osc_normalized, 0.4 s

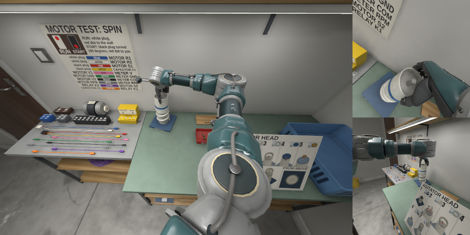R 544 -533 240, 0 0 -100, 55 -83 0, 81, tips 15 1 125, 21 98 125, 4 97 125, -12 91 122, -27 92 108. Base. Head -55 45. Camera 100 -73 693, 40 -58 -71, -82 -57 0

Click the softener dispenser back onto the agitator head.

[-0.001, 0.004, -0.077, 0.000, 0.000, 0.000, -0.38, 0.000, 0.000, 0.000, 0.000, 0.000, 0.000, 0.000, 0.000, 0.000, 0.000, 0.000, 0.000, 0.000, 0.000, 0.000, 0.000, 0.000, 0.000, 0.000, 0.000]
